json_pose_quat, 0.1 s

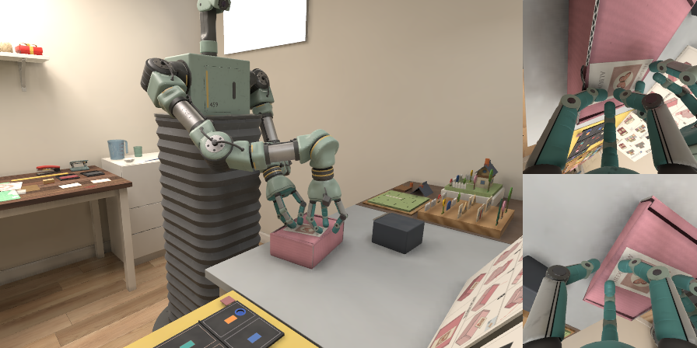R 571 3 887, 6 12 -99, -99 -15 -8, 32, tips 0 -25 147, 19 11 145, -22 13 147. L 486 -40 887, 61 -6 -79, 48 82 31, 12, tips 0 15 146, 11 -6 146, -13 -8 147. Base. Camera 1034 -722 1236, -69 69 -22, 70 71 1
{"right": {"position": [0.571, 0.003, 0.887], "rotation": [0.065, -0.757, 0.650, 0.017], "gripper": 0.032, "thumb": [0.000, -0.025, 0.147], "index": [0.019, 0.011, 0.145], "middle": [-0.022, 0.013, 0.147]}, "left": {"position": [0.486, -0.040, 0.887], "rotation": [0.319, 0.291, 0.899, 0.067], "gripper": 0.012, "thumb": [0.000, 0.015, 0.146], "index": [0.011, -0.006, 0.146], "middle": [-0.013, -0.008, 0.147]}, "base": [0.000, 0.000, 0.000]}

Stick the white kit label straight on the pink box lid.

{"right": {"position": [0.571, -0.002, 0.880], "rotation": [0.064, -0.757, 0.650, 0.018], "gripper": 0.041, "index": [0.031, 0.014, 0.150], "middle": [-0.021, 0.012, 0.147]}, "left": {"position": [0.486, -0.037, 0.882], "rotation": [0.318, 0.292, 0.900, 0.068], "gripper": 0.020, "thumb": [0.000, 0.015, 0.147], "index": [0.021, -0.010, 0.150], "middle": [-0.014, -0.008, 0.147]}}
